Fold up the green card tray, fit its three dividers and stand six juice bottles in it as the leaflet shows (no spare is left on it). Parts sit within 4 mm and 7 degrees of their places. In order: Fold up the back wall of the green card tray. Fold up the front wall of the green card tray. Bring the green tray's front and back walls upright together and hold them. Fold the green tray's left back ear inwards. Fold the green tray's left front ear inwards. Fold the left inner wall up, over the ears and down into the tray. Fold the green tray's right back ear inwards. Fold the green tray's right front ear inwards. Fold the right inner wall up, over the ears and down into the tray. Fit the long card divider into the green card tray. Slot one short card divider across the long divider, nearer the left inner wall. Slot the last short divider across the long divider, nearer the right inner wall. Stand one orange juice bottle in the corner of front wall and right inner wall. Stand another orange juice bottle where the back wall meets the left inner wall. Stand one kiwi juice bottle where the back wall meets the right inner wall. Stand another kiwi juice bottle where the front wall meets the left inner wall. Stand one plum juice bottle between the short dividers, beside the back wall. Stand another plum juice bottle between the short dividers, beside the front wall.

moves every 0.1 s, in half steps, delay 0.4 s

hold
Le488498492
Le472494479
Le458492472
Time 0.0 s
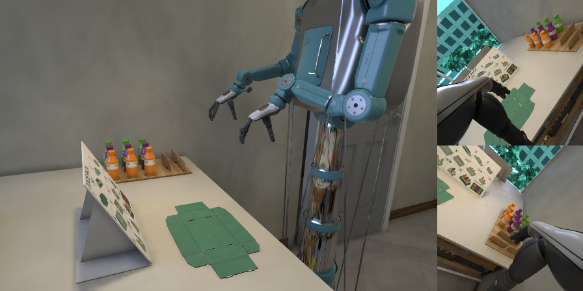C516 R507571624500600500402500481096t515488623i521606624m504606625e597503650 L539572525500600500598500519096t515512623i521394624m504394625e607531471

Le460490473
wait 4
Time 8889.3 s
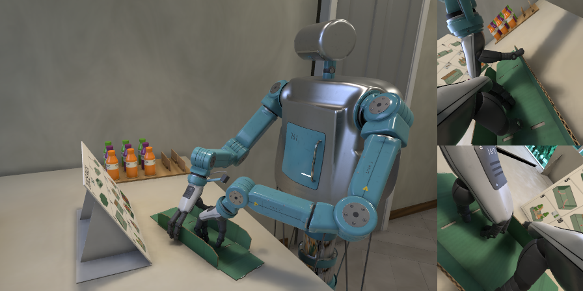C516 R485633475516597517435523428096t515462605i521629608m504631608e519593551 L500635457500600500583500445031t515476625i521430626m504430626e583591414

hold
Rt502505505i499500500 Li501490502
Rm500504500
Rt502506506 Lt501500500i501491502
Ri501500500m501505500
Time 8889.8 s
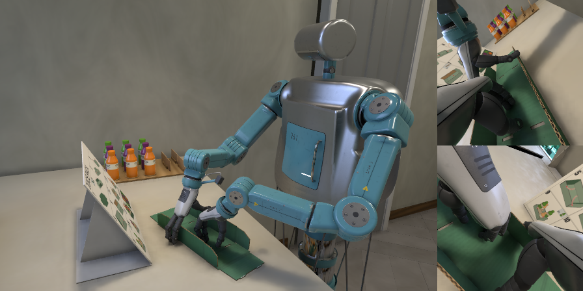C516 R483634474522595523437532430096t515463605i521629608m504628608e517589545 L500635457500600499583499445031t515476624i521429625m504430625e583591414

L504516496i501491501
Ri501500500m501506499 L505494494495498493500
L502462492498498495500
Rm500507499 L495430488500498500500i500499500
Rm500508498 L488416471504504506500i499507499
Ri500499500 L481420453509512513500t499500500i499509499
L477436444514512521500
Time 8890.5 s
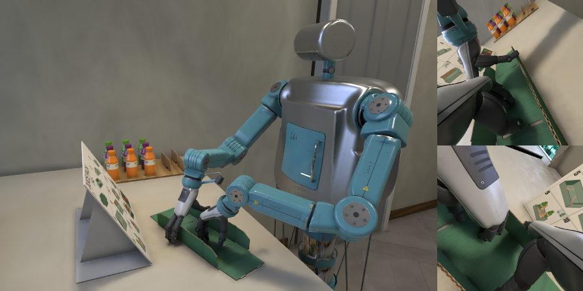C516 R483634473522595522436531429096t515462605i521630607m504627609e517590545 L501634457503600498584497445034t516476625i522422627m504430625e584591413

Rm500506498 L481456448519506525500
L486478457520498528500
Rt502507506m500505499 L489492463521494530500
L490500466521494530500
L493502465521494530500
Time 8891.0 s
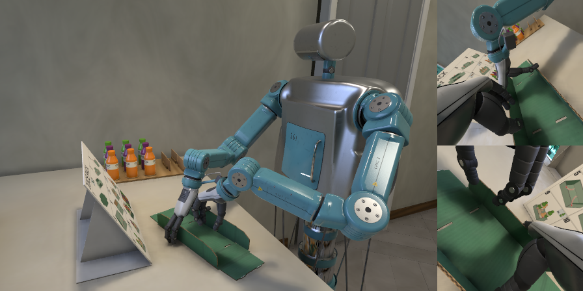C516 R483634473522595522436531429096t515462605i521630607m504631608e517590545 L497614447491599506580511441031t515476625i521430626m504430625e584584405

Rm500503500 L493504465521492530500
Rm500502501 L492504467521492530500
Ri499500501 L489504468521492530500
Rm500501501 L489504468519494530500
Rm500501501 L492504471517494524500
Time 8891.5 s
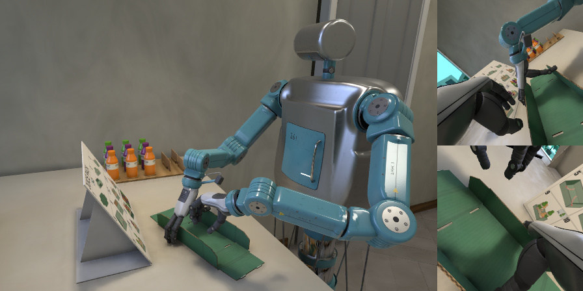C516 R483634473522595522436531429096t515462604i521630606m504633607e517590545 L495611439464590523575543449031t515476625i521430626m504430625e597587402

Rm500500501 L493504479512496520500
Ri500498501 L493504487507496513500
hold
Rt502508506m500500501
Ri501499501m500499502
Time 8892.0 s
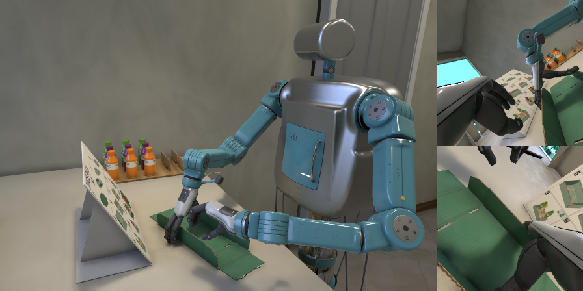C516 R483634473522595522436531429096t515462604i521631607m504632607e517590545 L493610432441574534564568463031t515476625i521430626m504430625e605594407

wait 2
Rt501508507i500500501m500498502
L495504497
hold
Ri500499500
Rm500498502
Rt502508507i500499500
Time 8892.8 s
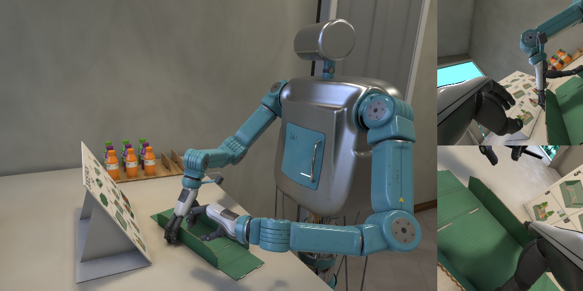C516 R483634473522595522436531429096t515462604i521630607m504632607e517589545 L492610431438570534561571465031t515476625i521430626m504430625e605596410

hold
R505530507m500497503
R505520507
R505512507 L496502498501502498500
R509508509500504500500t502508507 L495502502500504500500
R512506513500508500500m500495502 L495500506500508500500
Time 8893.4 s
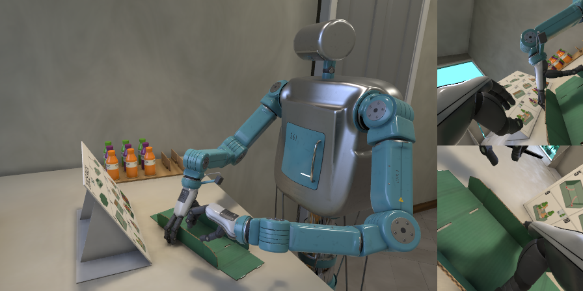C516 R483634473522595522436531429096t515462604i521630607m504632607e517589545 L492611431438571534561571465031t515476625i521430626m504430625e605596410

R515506519500514500500 L492500512500512500500
R519506521500518500500 L489502517500518500500
R521508524499522502500t502506504m500502499 L488502519500520500500
R521508524499522502500 L488502519500520500500
R521508524500520500500e512516526 L487500518500520500500
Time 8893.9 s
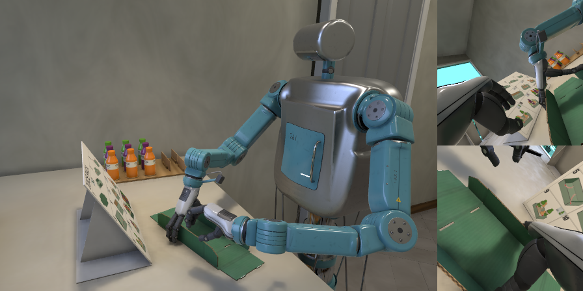C516 R484633475523595522434532432096t515464607i521630607m504629610e517590546 L491611431440571537560571463031t515476625i521430626m504430625e604596410

R521508521500520500500t501505503m500501499e506510528 L487500518501520498500
R520506523499520502500e504508529 L487502516501518498500
R519508521499518502500t501503502e505508525 L490502515500516500500
R515514514500512500500e507508517 L493502510500512500500
R508522506500506500500i499498501
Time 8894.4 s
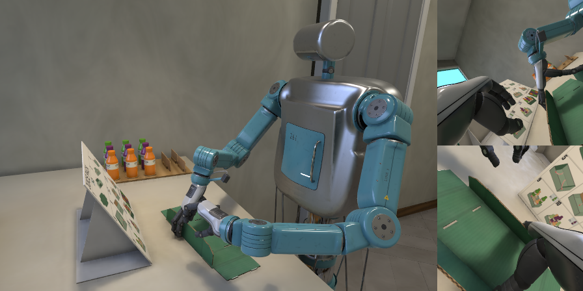C516 R489633480527595518423532444096t516466608i521630607m504630609e520594551 L488611437447570547552571453031t515476625i521430626m504430625e595594412

R503528504t501502502
R504532504
R504530506t501504503m500501501
hold
Rm500501502
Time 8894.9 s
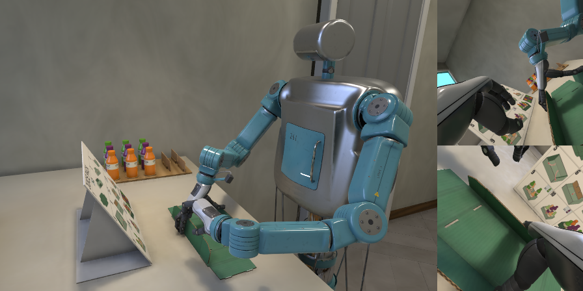C516 R492634483527595514418531452096t515464606i521630607m504630608e521595556 L486611440452570553547571448031t515476625i521430626m504430625e587592413

Ri500500501
R502528505
L498502504496500496500
Rm500502502 L502502510489502490500
L505500516481504484500
L510500521477504479500e502474465
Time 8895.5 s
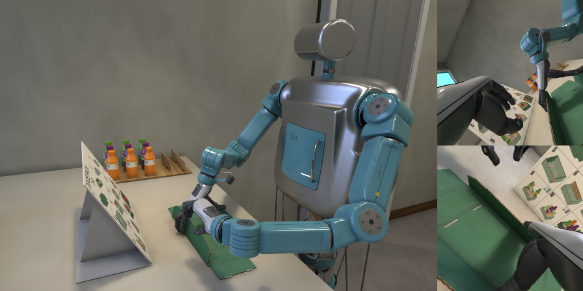C516 R492635483526596513417529452096t515463605i521630607m504630607e522596556 L487611440452570552547571448031t515476625i521430626m504430625e587592413

L511500523473504478500
Ri501498501 L512502524471504477500
Rm500503501 L512502524472504475500
Rt501505505 L511502523474504476500
L510502525474504476500
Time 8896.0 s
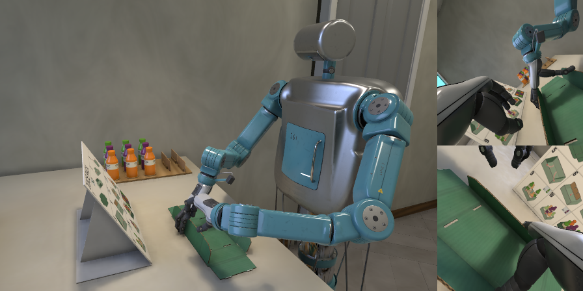C516 R492634483525596513417529452096t515463605i521630607m504630608e522596557 L489611443463583542554556437031t515476625i521430626m504430625e588589408

Rm499503501 L510502525472504475500
Ri500500501 L512510529471502477500
L514522530473500478500
Ri499500501 L518540536479496480500
Rt501506505 L521556539484490483500
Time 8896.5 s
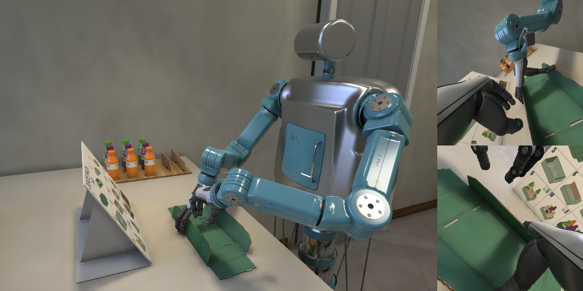C516 R492634483525596513417528452096t515463605i522629607m504630608e522596557 L494612449481596523560530426031t515476625i521430626m504430625e583581403

Ri499499500 L521564535488490487500
L512562524492492494500
Rm499503500 L503558513496496496500
Ri500499500 L497558505
L494550499
